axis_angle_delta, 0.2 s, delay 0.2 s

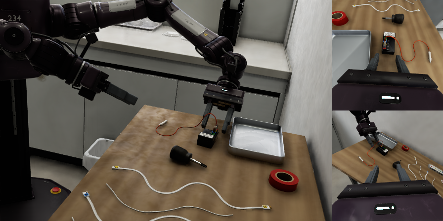R 584 244 121, 35 84 -42, 91 -19 37, 51. L 596 500 23, 52 -57 -64, -74 -67 0, 47. Camera 1337 -71 454, -80 45 -40, 44 89 10

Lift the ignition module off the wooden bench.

right position: 0.0 0.0 0.0; rotation: 0.88 -0.40 0.26 0.1; gripper: 5.2
left position: 1.5 -1.7 -0.4; rotation: -0.02 -0.26 0.97 0.2
